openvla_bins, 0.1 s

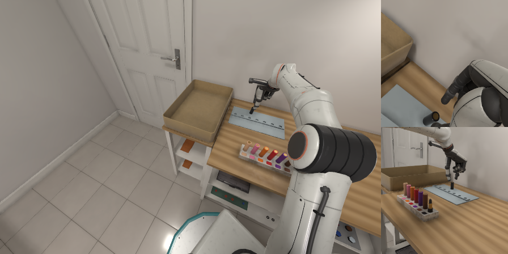R 415 -149 829, 0 67 75, 33 -70 63, 25, tips 21 34 177, 22 99 178, 9 62 105, -14 57 93, -30 56 84. Base. Camera 611, 0 -66 -75

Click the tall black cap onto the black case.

128 130 131 128 128 128 33 128 130 128 128 126 128 128 128 128 128 128 128 128 128 128 128 128 128
